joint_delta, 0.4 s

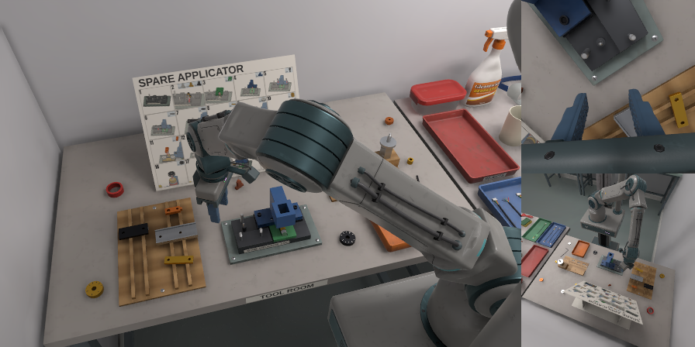R joints -71 50 -42 94 41 52 134, 460 379 892, 0 0 -100, -86 50 0, 44. Torso joints 538. Base. Camera -194 429 1677, 68 -16 -72, -25 -97 -2

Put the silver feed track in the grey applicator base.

R526589570311451545385511
